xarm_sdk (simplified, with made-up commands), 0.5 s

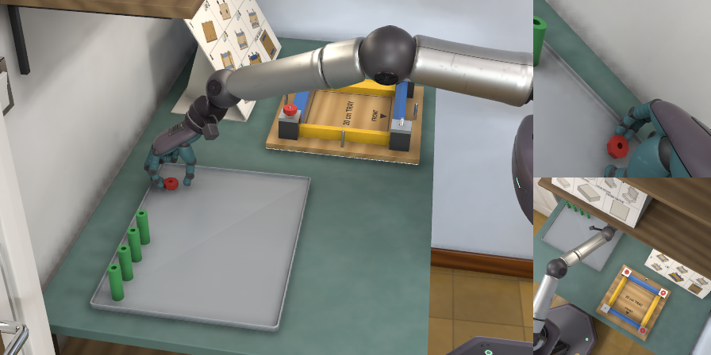R 825 -15 824, 0 0 -100, 98 21 0, 40, tips 15 19 125, 24 74 126, 7 74 125, -10 40 66, -21 39 60. Base. Camera 411 1270 1755, 14 -81 -57, -99 -17 0
arm.set_servo_cartesian([824.8, -14.9, 824.0, 179.8, 0.1, 102.0])
arm.set_gripper_position(351)
arm.move_thumb(14.8, 19.4, 124.7)
arm.move_index(23.6, 73.9, 125.6)
arm.move_middle(6.7, 74.3, 125.3)
arm.move_ring(-9.6, 39.9, 66.4)
arm.move_little(-21.2, 39.0, 60.1)
base.move(0.0, 0.0, 0.0)

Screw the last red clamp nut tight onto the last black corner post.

arm.set_servo_cartesian([824.1, -14.5, 821.3, 179.8, 0.1, 102.0])
arm.set_gripper_position(238)
arm.move_thumb(14.8, 25.4, 124.7)
arm.move_index(23.6, 67.9, 125.6)
arm.move_middle(6.7, 64.3, 125.3)
arm.move_ring(-9.6, 40.0, 66.7)
arm.move_little(-21.0, 39.1, 59.5)
